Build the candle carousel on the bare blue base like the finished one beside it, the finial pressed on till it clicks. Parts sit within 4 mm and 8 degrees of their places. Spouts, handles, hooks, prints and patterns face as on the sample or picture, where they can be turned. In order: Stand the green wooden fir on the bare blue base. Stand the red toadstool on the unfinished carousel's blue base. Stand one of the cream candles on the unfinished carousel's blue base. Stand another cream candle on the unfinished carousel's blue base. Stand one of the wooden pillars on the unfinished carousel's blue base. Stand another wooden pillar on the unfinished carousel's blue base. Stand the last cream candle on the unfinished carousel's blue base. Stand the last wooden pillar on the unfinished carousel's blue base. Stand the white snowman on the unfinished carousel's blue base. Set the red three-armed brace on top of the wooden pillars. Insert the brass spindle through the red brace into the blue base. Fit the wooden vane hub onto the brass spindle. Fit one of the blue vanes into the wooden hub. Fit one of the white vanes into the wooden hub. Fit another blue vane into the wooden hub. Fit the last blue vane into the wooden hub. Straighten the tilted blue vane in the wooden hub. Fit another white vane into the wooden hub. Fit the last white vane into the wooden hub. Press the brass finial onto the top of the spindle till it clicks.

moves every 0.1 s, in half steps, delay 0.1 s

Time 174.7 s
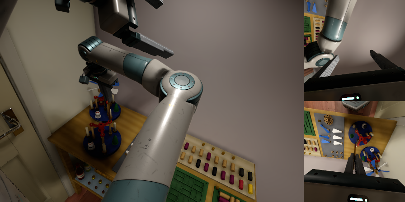C540 R464626394512597521411501545008e526562329 L513531354569544558476439575128e411510378

R447522486
R472526491
R491520495
hold
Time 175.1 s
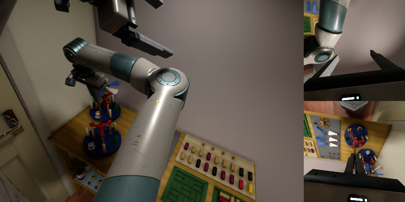C540 R455629393512597522410501544008e518562332 L512531355569544558476439575128e411510378

hold
hold
hold
hold
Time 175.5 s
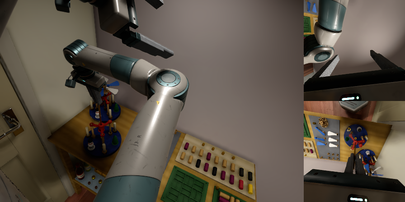C540 R454630393511597522410501544008e518563332 L513531354569544558476439575128e411510378

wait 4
R502496496
hold
hold
R500500497
R500504497
R500508497501500502500
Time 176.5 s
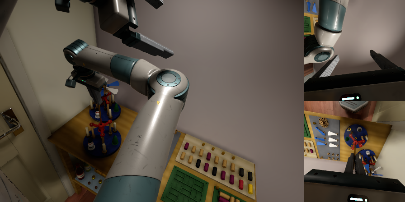C540 R455630393511597522410501544008e518563332 L513531354569544558476439575128e411510378

R500508497
R500508497
R500510497
R500510497
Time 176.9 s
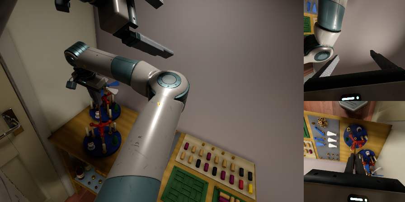C540 R455632393511597522410500544008e519564332 L513531354569544558476439575128e411510378

R500510497
R500510497
R499510496
R499508496
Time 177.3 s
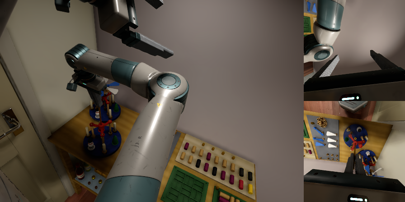C540 R455634393511597522410500544008e519565332 L513531354569544558476439575128e411510378

hold
hold
hold
hold
R500508497
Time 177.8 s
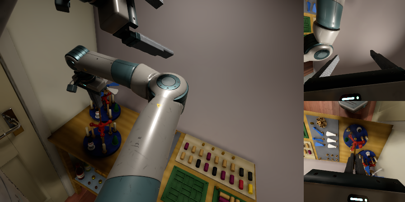C540 R455635393511597522410500544008e519566333 L513531354569544558476439575128e411510378

R500520497
R502536496
R502548496
R502560496
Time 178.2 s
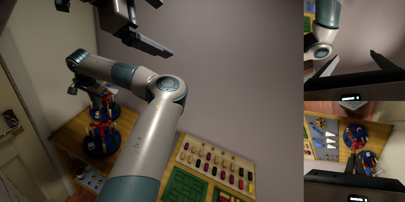C540 R454639393511597522410500544008e519568333 L513531354569544558476439575128e411510378

R502568496
R499568496
R499564496
R499554496
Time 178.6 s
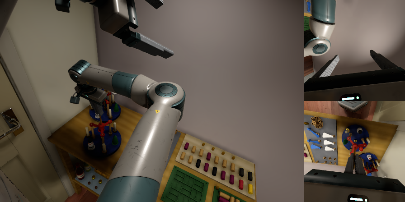C540 R455649393511597522410500544008e519574334 L513531355569544558476439575128e411510378

R500544497497500500500
R502534496
R502528496
R502524496500500500500
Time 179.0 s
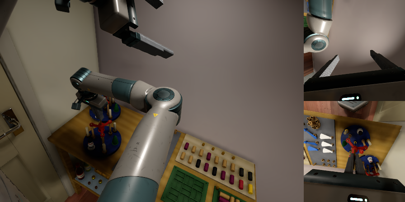C540 R455657393511597521410501544008e519578334 L513531355569544558476439575128e411510378

R500522497
R500522497
R499522496
R499520496
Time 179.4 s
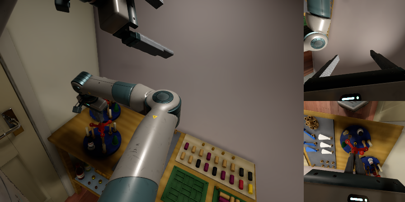C540 R455661393511597521410500544008e519581334 L513531354569544558476439575128e411510378

R500516497
R500512497
hold
hold
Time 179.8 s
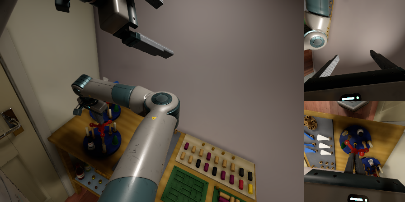C540 R455664393511597521410500544008e518583335 L513531354569544558476439575128e411510378

R500500497
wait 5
R502498496500500500527
hold
hold
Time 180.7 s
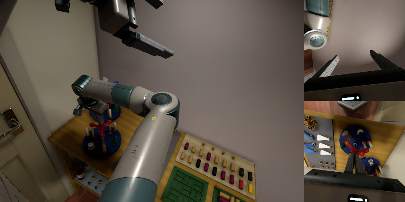C540 R455664393511597521410501544022e518583335 L513531354569544558476439575128e411510378

R500492497
R500478497
R500458497
R500426497
